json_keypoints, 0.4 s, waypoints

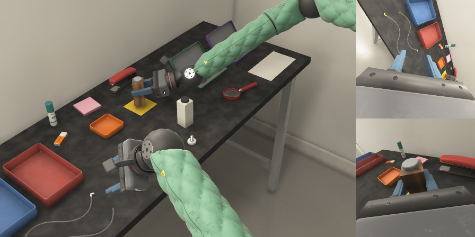R 875 -680 73, 98 -3 -21, -3 -100 0, 40. L 931 -96 230, 60 -37 -71, 2 -88 47, 50. Camera 823 632 986, -6 -77 -63, -99 10 -3
{"right": {"points": [758.0, -676.1, 98.3, 876.3, -650.1, 73.3, 874.3, -709.9, 73.3]}, "left": {"points": [858.8, -51.7, 314.8, 931.8, -126.5, 246.3, 930.8, -65.0, 213.5]}}

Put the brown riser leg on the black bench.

{"right": {"points": [757.6, -676.5, 88.7, 875.8, -655.8, 63.6, 874.0, -705.5, 63.5]}, "left": {"points": [859.1, -51.8, 314.6, 932.1, -126.5, 246.1, 931.0, -65.0, 213.3]}}
